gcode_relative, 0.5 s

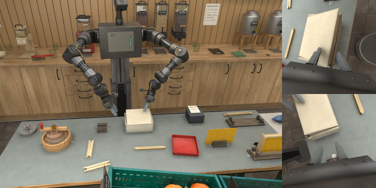R 594 -97 1007, 11 43 -89, 98 -19 3, 40. L 530 130 967, 30 -44 -84, -93 7 -37, 50. Base. Camera 1853 -140 1910, -84 15 -51, 17 98 1

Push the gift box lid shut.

T1 G91 G1 X4.5 Y-0.2 Z2.7 A-0.8 B0.0 C4.6 S40.2
T2 G91 G1 X-5.3 Y0.2 Z-24.0 A0.0 B2.0 C0.1 S49.9
